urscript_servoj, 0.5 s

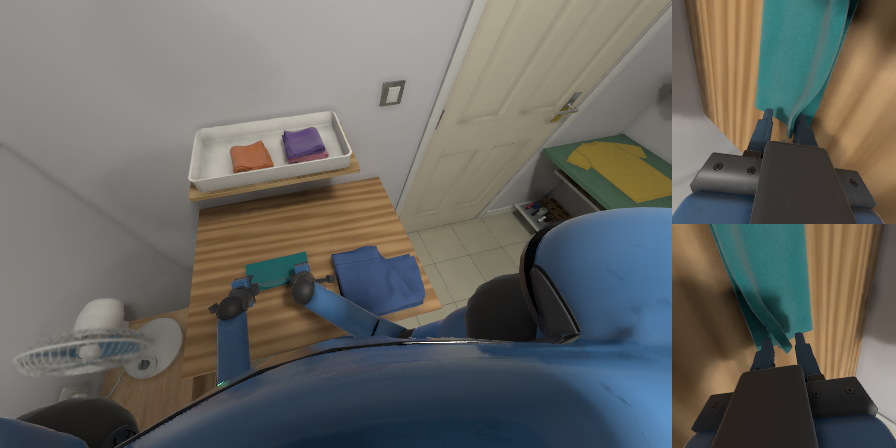R joints -46 -4 95 -29 -65 -37, 444 20 808, 62 0 -79, 79 0 62, 32. L joints 2 -20 109 2 -51 -92, 445 222 808, 62 0 -79, -79 0 -62, 32. Torso joints 717. Base. Camera 98 -18 1630, 53 -14 -84, -26 -97 0
servoj([-0.8047, -0.0774, 1.6625, -0.5124, -1.1428, -0.6529]) # right
rq_move(169) # right
servoj([0.0321, -0.3490, 1.8992, 0.0312, -0.8874, -1.6127]) # left
rq_move(169) # left
set_torso([0.717])
set_base([0.000, 0.000, 0.0000])

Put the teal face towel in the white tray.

servoj([-0.8199, -0.0897, 1.6926, -0.5147, -1.1657, -0.6480]) # right
servoj([0.0314, -0.3736, 1.9368, 0.0305, -0.9006, -1.6114]) # left
set_base([0.000, 0.000, 0.0002])
